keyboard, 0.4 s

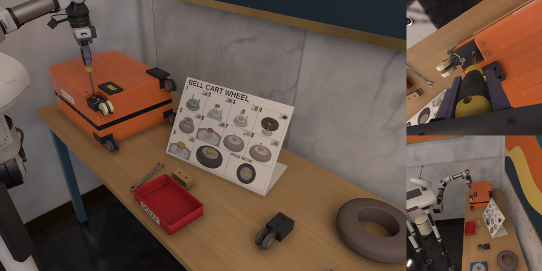R -410 404 1104, 0 100 0, -44 0 90, 33. Base. Camera 745, 0 55 84, 100 0 0

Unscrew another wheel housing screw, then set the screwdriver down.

> d1 r6 e1 x32
